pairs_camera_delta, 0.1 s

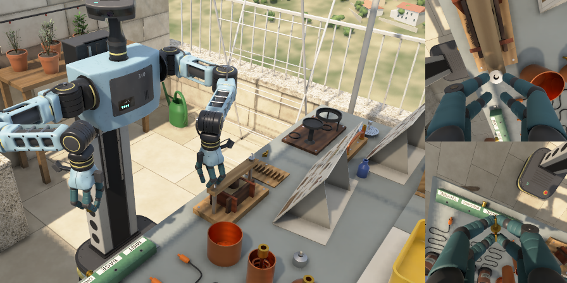R -342 176 1154, -3 85 53, 26 -50 83, 0, tips 18 -7 130, 19 6 130, -19 6 131, -19 -7 130. L -8 127 1370, -1 84 54, 59 44 -68, 19, tips 18 18 132, 19 -18 131, -19 -15 131, -19 15 130. Base. Camera 1008, 3 -85 -53

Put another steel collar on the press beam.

R: position x=+0 y=+0 z=+0 thumb thumb_x=+1 thumb_y=+24 thumb_z=-15 index index_x=+0 index_y=-39 index_z=-33 middle middle_x=+0 middle_y=-40 middle_z=-37 ring ring_x=+0 ring_y=+39 ring_z=-33 | L: position x=+0 y=+2 z=+0 grip=-15 thumb thumb_x=+0 thumb_y=-3 thumb_z=-1 index index_x=+0 index_y=+3 index_z=-1 middle middle_x=+0 middle_y=+0 middle_z=+0 ring ring_x=+0 ring_y=+0 ring_z=+0 | base forward=+0 left=+0 turn_left=+0.0
